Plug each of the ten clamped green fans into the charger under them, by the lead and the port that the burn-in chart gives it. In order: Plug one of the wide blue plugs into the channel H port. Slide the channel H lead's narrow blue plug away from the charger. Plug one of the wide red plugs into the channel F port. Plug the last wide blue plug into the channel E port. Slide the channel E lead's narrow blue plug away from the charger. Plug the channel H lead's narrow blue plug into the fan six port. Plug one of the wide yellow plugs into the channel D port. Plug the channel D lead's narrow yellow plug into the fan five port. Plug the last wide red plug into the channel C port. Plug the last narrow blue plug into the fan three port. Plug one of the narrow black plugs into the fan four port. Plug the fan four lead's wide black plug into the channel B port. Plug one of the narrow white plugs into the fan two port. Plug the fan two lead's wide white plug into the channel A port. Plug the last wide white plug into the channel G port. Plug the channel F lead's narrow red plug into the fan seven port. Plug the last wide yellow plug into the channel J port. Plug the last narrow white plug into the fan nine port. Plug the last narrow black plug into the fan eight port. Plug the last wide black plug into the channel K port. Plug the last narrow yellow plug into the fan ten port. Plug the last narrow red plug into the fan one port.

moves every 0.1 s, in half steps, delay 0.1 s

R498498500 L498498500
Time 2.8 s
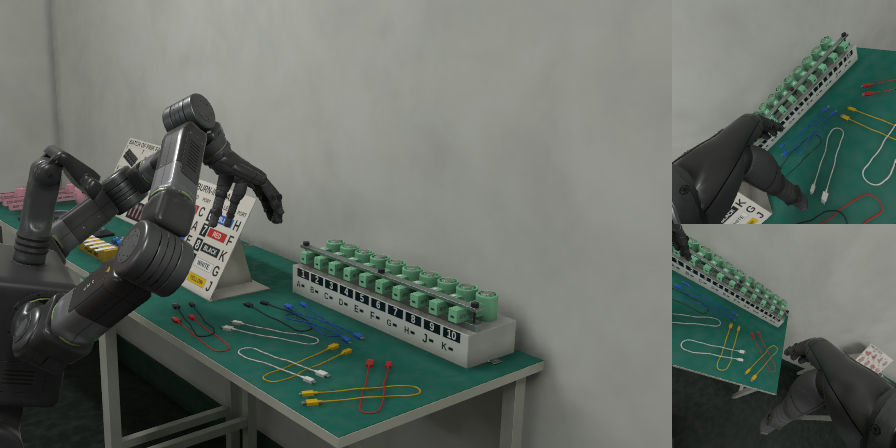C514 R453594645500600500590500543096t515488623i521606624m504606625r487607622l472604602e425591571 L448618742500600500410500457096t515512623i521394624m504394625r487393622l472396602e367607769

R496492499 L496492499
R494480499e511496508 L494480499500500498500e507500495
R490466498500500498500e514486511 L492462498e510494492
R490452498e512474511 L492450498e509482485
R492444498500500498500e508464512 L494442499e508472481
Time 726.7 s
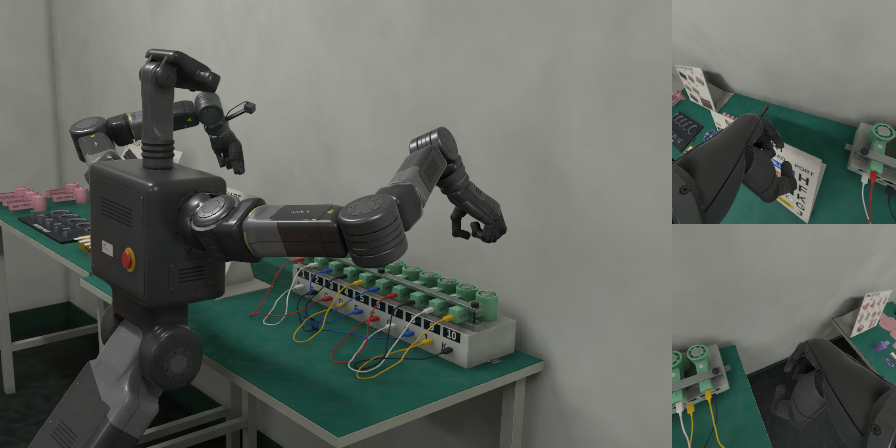C514 R565609663496596529598510481011t517529607i518566607m506544574r490540566l478539559e510583585 L434610832528595489495490401012t517472606i517435608m507456574r490460566l479461559e343580795

hold
L502498498
hold
hold
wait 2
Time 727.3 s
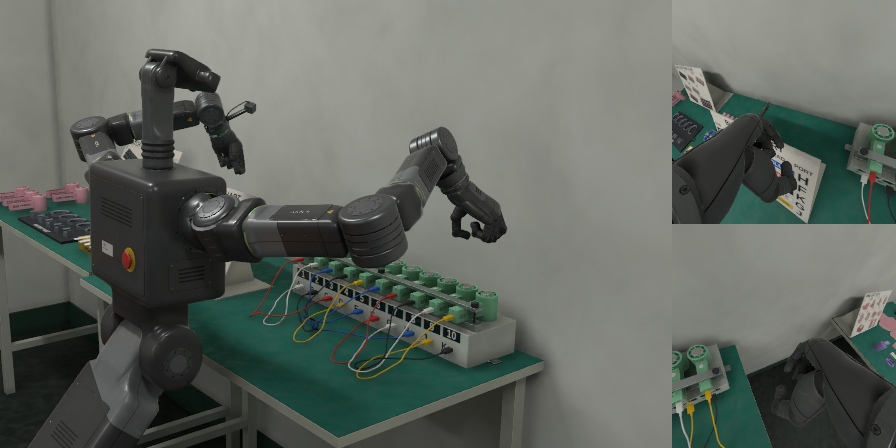C514 R566609663496596529598510481011t517529607i518566607m506544574r490540566l478539559e510583585 L434610831528595489495490401012t517472606i517435608m507456574r490460566l479461559e344580795

hold
hold
hold
hold
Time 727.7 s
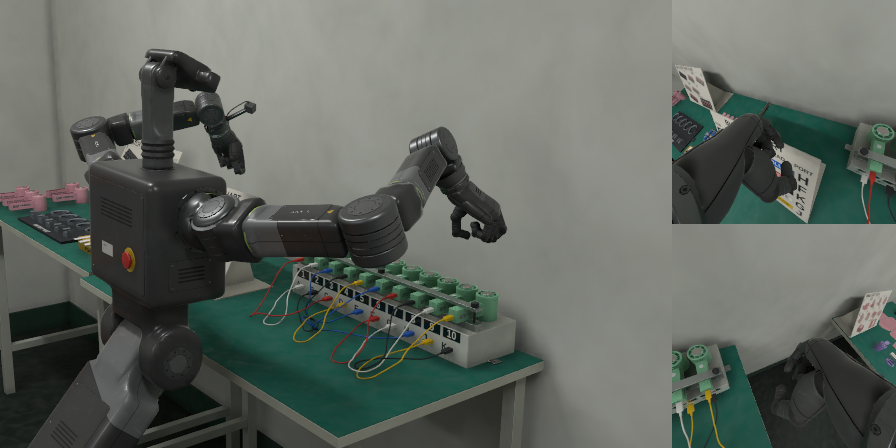C514 R565609663496596529598510481011t517529607i518566607m506544574r490540566l478539559e510583585 L434610831528595489495490401012t517472606i517435608m507456574r490460566l479461559e344580795

hold
hold
hold
hold
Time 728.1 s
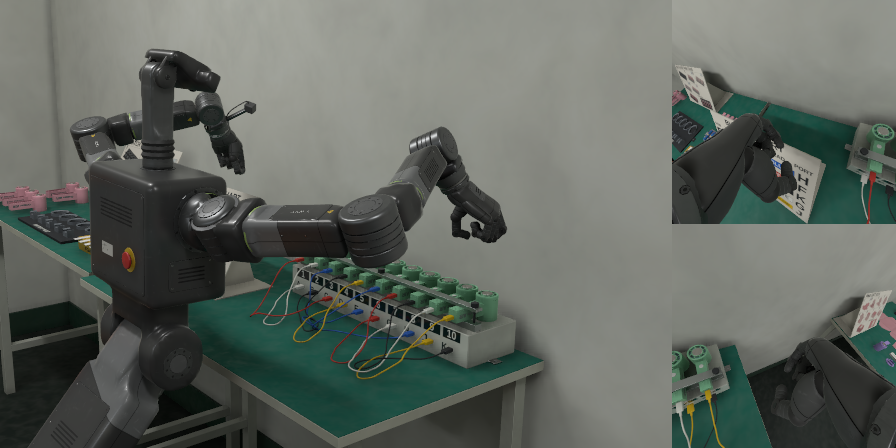C514 R565609663496596529598510481011t517529607i518566607m506544574r490540566l478539559e510583585 L434610831528595489495490401012t517472606i517435608m507456574r490460566l479461559e344580795

done
